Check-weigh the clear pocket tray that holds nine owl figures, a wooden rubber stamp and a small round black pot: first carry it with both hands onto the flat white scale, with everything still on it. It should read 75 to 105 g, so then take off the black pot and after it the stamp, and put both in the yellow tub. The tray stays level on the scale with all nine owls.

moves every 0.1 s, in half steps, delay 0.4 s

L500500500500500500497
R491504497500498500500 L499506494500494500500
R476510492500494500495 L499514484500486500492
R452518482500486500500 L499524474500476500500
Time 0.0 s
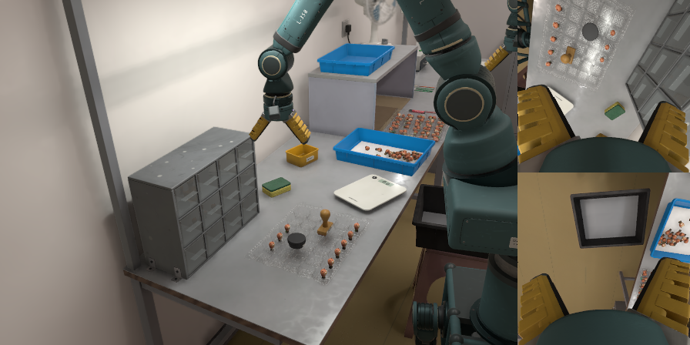C527 R675597580500600500404500529087e696506510 L505612513500600500404500529087e558500496

R433526476500480500491 L498530468500470500486
R415534469500476500500 L499536464500466500500
R406538466500474500495 L499536462500464500494
R402538465500472500500 L499536462500462500500
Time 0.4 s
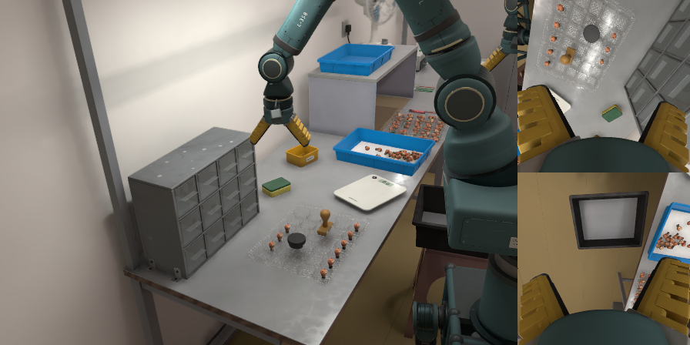C527 R670600578500600500403500524083e694506511 L505615510500600500402500520081e556500496

R402538465500472500496 L499536462500464500494
R403538467502472502500 L499536462500466500500
R400538465500472502495 L499536460500464500494
R402538463500472500500 L499536460500464500500
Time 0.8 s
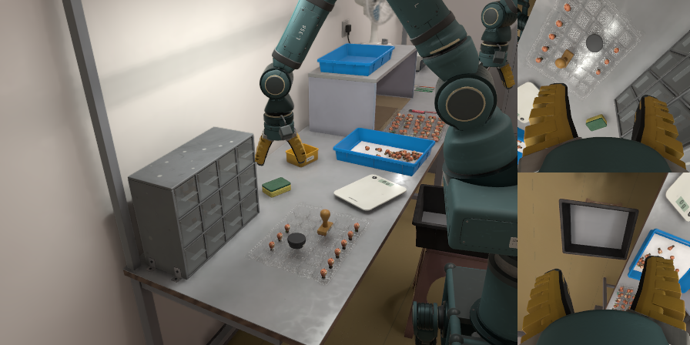C527 R650607572500600500400500505075e685508513 L505622502500600500400500493069e551503497

R402538465500472500495 L497536462500464500493
R404538467500474502500 L499536464500464500500
R402538465500474502494 L499536462498464500494
R404538465502472500500 L499534464500464500500
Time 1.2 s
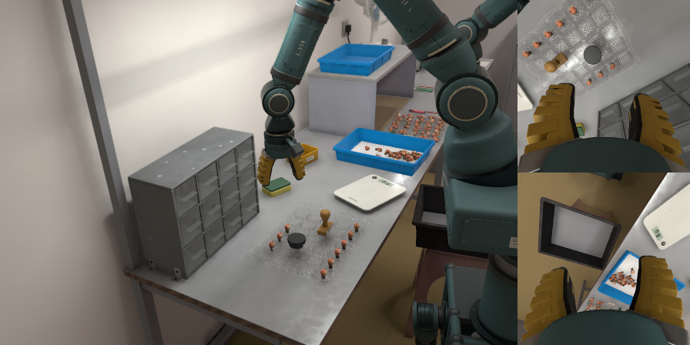C527 R632614565500600500401500487068e676511516 L504629495500600500404500470059e547506497

R404536467502472500495 L498534466500466500493
R402538465500472502500 L498534468500464500500
R402538465500474502495 L499530474500464500493
R402540465500472500500 L500526478500464500500
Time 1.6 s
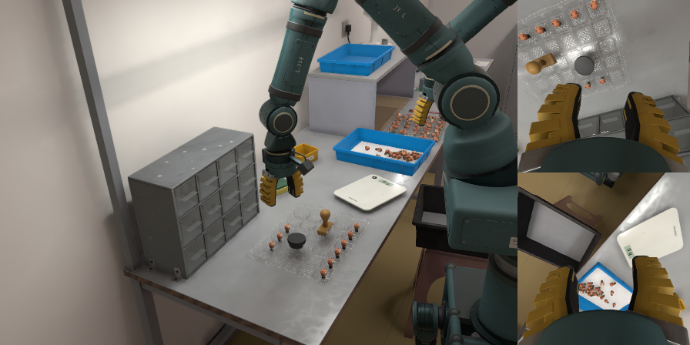C527 R609624557500600501406500465059e658518518 L504638486500600500417500444049e539513495

R404538467500472500494 L501526482500466500500
R406538466500474502500 L498534480500474500500
R404536465500474502495 L500548476500484500500
R402538465502472502500 L499566474
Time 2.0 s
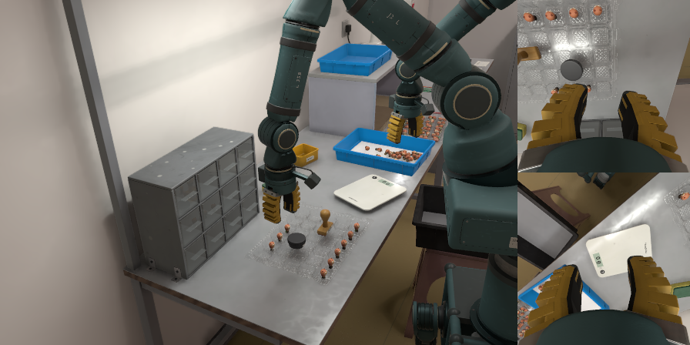C527 R587632549500600501415500447052e643528518 L504645480500600500435500424038e534518493

R404538467502472502493 L498580480
R411538469500470500500 L500574488
R424534471500468500500 L499556494
R452524482500476502500e475550498 L500530498
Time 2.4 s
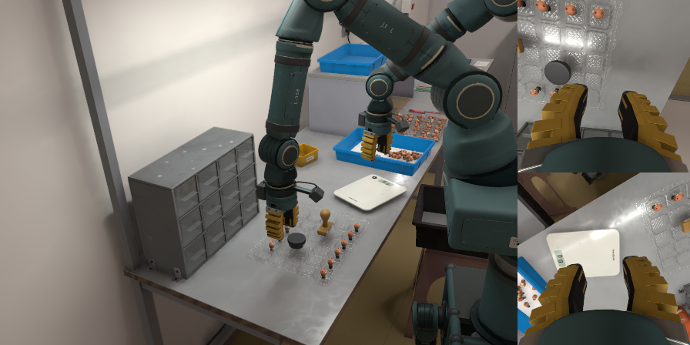C527 R567640542499600501428500431044e629540516 L504655475501600500446500416038e527526488

R481510493e503530518
Re516522530
Re520520531 L500500500
R500500500500500500500e524522530 L500502500
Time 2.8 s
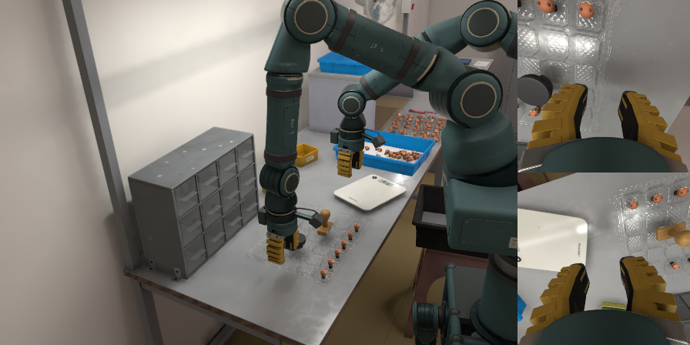C527 R551647537499600501444500417039e620554513 L503667474501600500446501416038e520536482

R500502500e521526529
R485518495500498500500e497538509
R463540488500494500500
R456566484 L500500500500498500500
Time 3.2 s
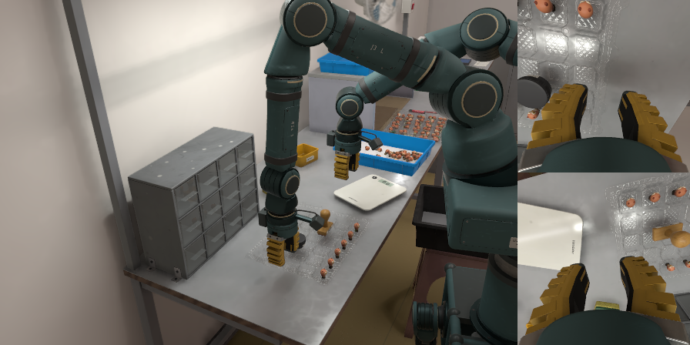C527 R550647536499600501444500417039e624559519 L503667473500600500446500416038e520536481

R465582488e467588475
R481574493e486582488 Le500500498
R491556497e493562493
R498530500e500530498
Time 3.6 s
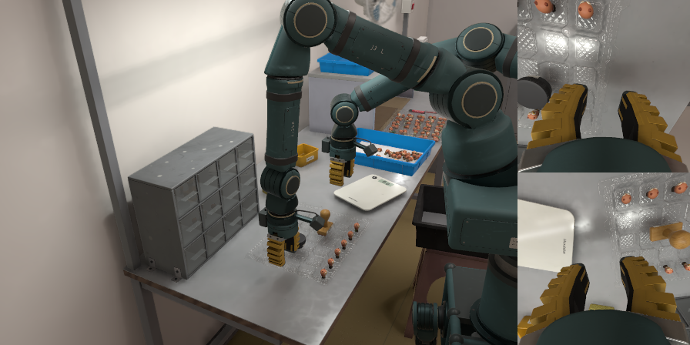C527 R544655535499600500447500415039e619570517 L504667474500600500447500415038e520536481

R500510500e502510502
hold
hold
hold
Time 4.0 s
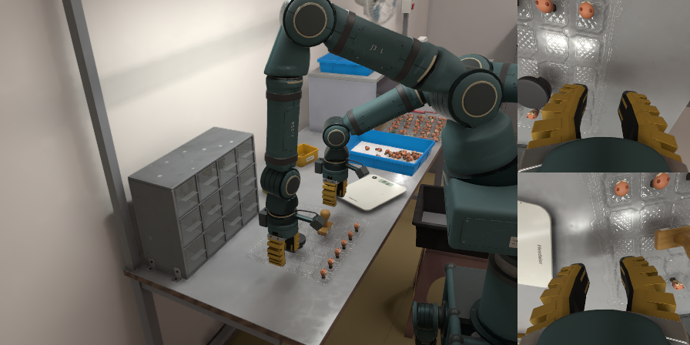C527 R542667534499600501447500415039e617583515 L504667473500600500447500415038e520536481

Le501502508
Le501502516
L500500500e500502522
Le498502525
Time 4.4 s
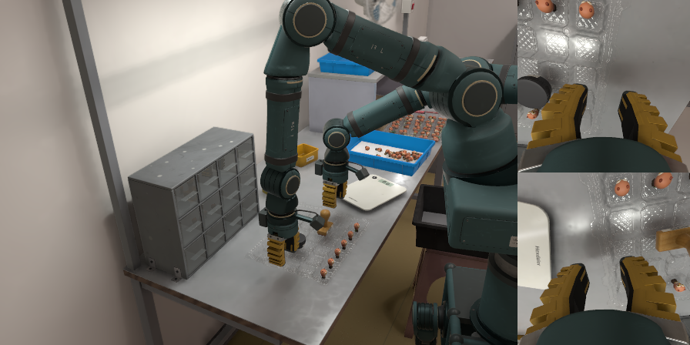C527 R542667534499600501447500415039e617584516 L504667474500600500447500415038e520536481

Le499504529
Le500506533
Le499508537
R500500500 Le500508543
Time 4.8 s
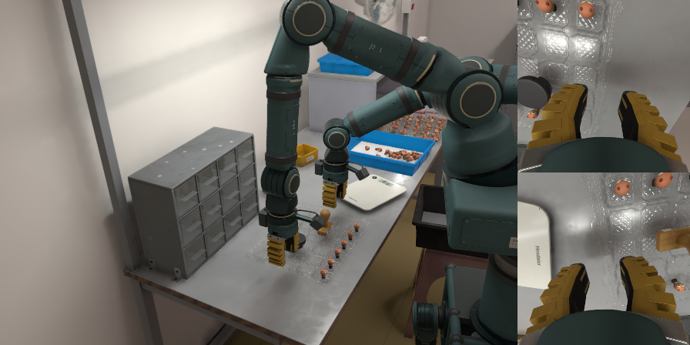C527 R542667534499600501447500415039e618584516 L504667474500600500447500415038e520536485

Le499510541
Re503512506
Re508522511
Re512524512
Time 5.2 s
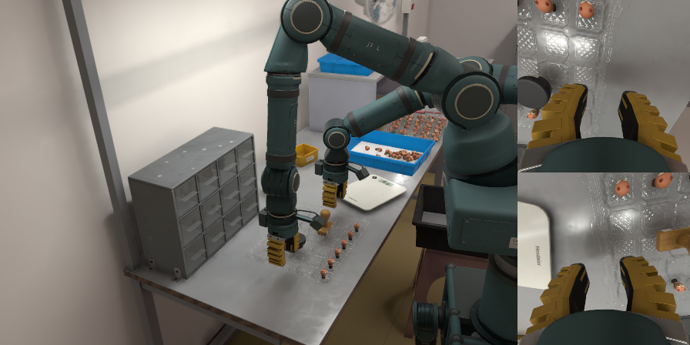C527 R542667534499600501447500415039e618584516 L504667474500600500447500415038e520537490

Re517528513
R498510500 L500508500
R498520500 L500520500
R498530498 L498530498
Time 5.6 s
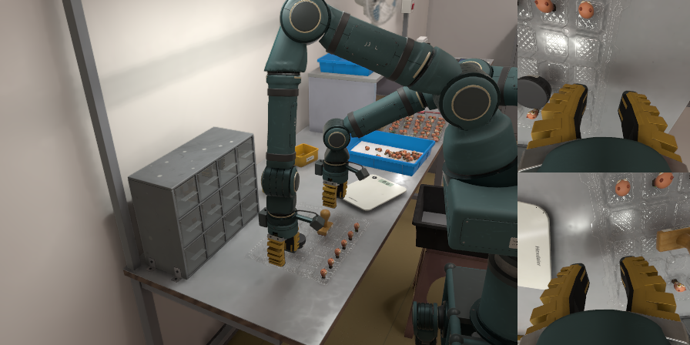C527 R542667534499600501447500415039e619586517 L504667474500600500447500415038e520538496

R498536498 L498534498
R496534501 L500532500e487530496
R498530500 L500528500
R500526500 L498524502
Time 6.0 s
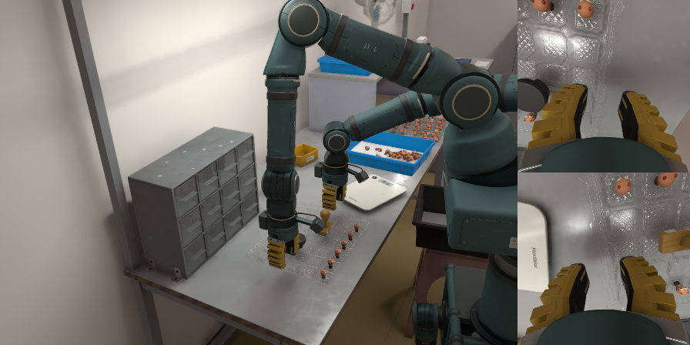C527 R542671534499600501447500415039e619591517 L503671473500600500447500415038e518542494

R500524500 L500524500
R498516500 L502518500
hold
hold
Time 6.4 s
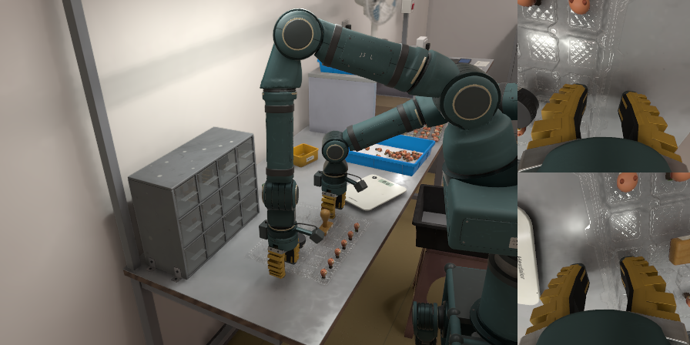C527 R541678534499600500447500415039e617597513 L503677474500600500447500415038e516547493

R502498502500500500477 L498500500500500500477
hold
R500500500 L500500500
hold
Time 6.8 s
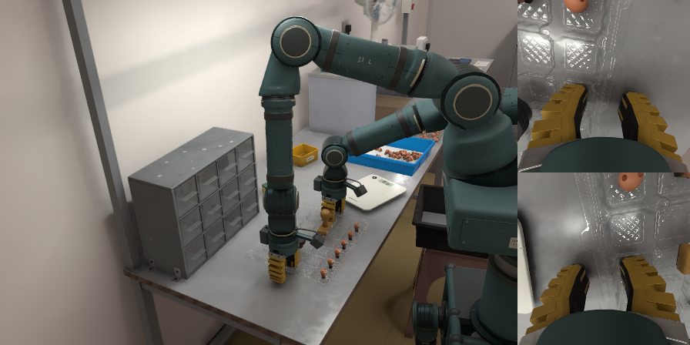C527 R541680534499600501447500415039e617598512 L504679474500600500447500415038e515549492

hold
hold
hold
hold
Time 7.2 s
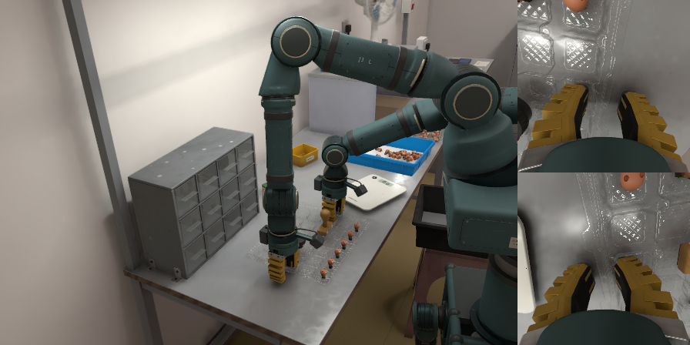C527 R541680534499600500447500415020e617598512 L504679474500600500447501415020e515549493

R504486499 L501486496
R508472497 L505472495
R514452497 L513452496
R523442504 L522442500
R537448526 L536450522
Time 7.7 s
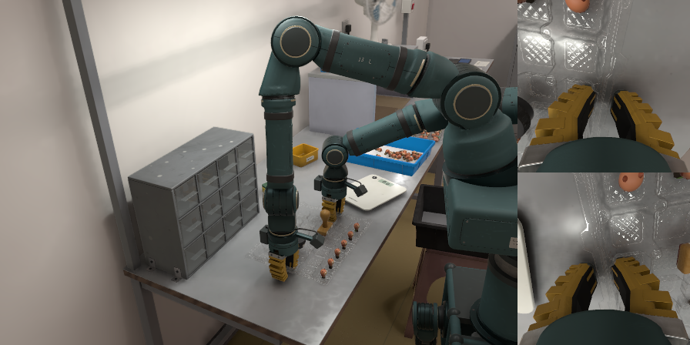C527 R541679534499600500447500415020e617597513 L504679474501600500447501415020e515548493

R551468548 L549468544
R557484565 L556486561
R560494572 L557494569
R561498576 L560500574
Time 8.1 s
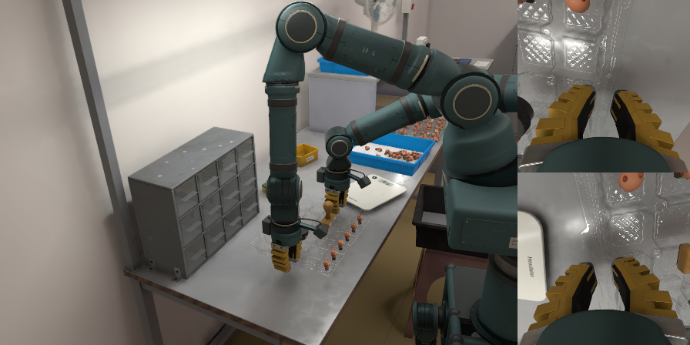C527 R544671533498600501447500415020e621589519 L506671473500600500447501415020e518541493

R563500578 L563500576
R561500576 L562500574
R561500576 L562500572e538502587
R563500578 L563500576e547504591
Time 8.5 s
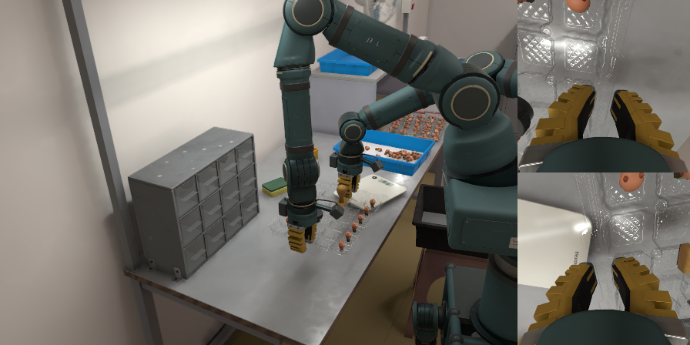C527 R555667545498600500447499415020e631583529 L517666485500600501447501415020e523535500

R561500578 L560500574e558504593
R558498575 L560500570e563504588
R555500567 L554502563e560504574
R543506555 L542508551e552510564
